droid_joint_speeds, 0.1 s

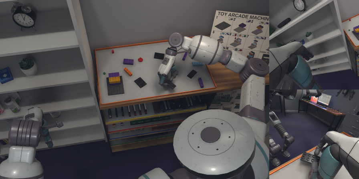R joints 117 53 -75 97 128 -92 -53, 638 -208 43, -32 -3 -95, -26 96 5, 13, tips 24 35 133, 26 81 136, 9 55 79. L joints 52 92 22 120 91 -90 31, 561 473 274, 0 0 -100, -100 0 0, 119, tips 21 14 152, 30 -130 154, 6 -130 154. Torso joints 268. Camera 28 340 1183, 49 -26 -83, -47 -88 0

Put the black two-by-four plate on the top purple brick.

[-0.03, 0.08, 0.03, 0.17, -0.14, 0.53, 0.62, 1.00, 0.000, 0.000, 0.000, 0.000, 0.000, 0.000, 0.000, 0.000, 0.000, -0.01, 0.01, -0.01, 0.00, 0.00, 0.01, 0.00, 0.00, 0.000, 0.000, 0.000, 0.000, 0.000, 0.000, 0.000, 0.000, 0.000, 0.001]
